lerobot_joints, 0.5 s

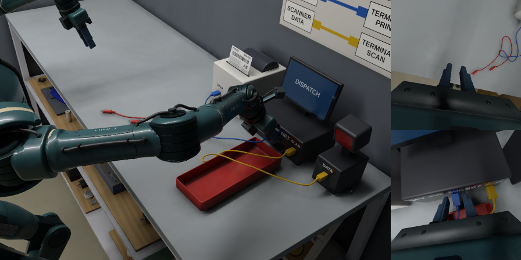R joints 101 39 -117 66 82 -45 42, 701 -326 55, 60 -6 -80, -10 -99 0, 32. L joints 90 63 -66 112 92 -94 50, 457 265 179, 29 -14 -94, 0 -99 15, 20. Torso joints 337. Base. Camera -53 -878 754, 52 60 -61, 77 -63 3
{"right_j1.pos": 101.2, "right_j2.pos": 38.8, "right_j3.pos": -117.4, "right_j4.pos": 66.0, "right_j5.pos": 82.3, "right_j6.pos": -44.6, "right_j7.pos": 41.6, "right_grip.pos": 29, "left_j1.pos": 89.9, "left_j2.pos": 63.3, "left_j3.pos": -66.1, "left_j4.pos": 112.4, "left_j5.pos": 91.6, "left_j6.pos": -94.5, "left_j7.pos": 50.2, "left_grip.pos": 18, "t1.pos": 336.7, "forward.pos": 0.0, "left.pos": 0.0, "turn_left.pos": 0.0}

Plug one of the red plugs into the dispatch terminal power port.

{"right_j1.pos": 107.9, "right_j2.pos": 45.4, "right_j3.pos": -117.3, "right_j4.pos": 79.4, "right_j5.pos": 85.1, "right_j6.pos": -46.3, "right_j7.pos": 34.4, "right_grip.pos": 25, "left_j1.pos": 90.0, "left_j2.pos": 63.2, "left_j3.pos": -66.0, "left_j4.pos": 112.3, "left_j5.pos": 91.6, "left_j6.pos": -94.5, "left_j7.pos": 50.1, "left_grip.pos": 18, "t1.pos": 336.2, "forward.pos": 0.0, "left.pos": 0.0, "turn_left.pos": 0.0}
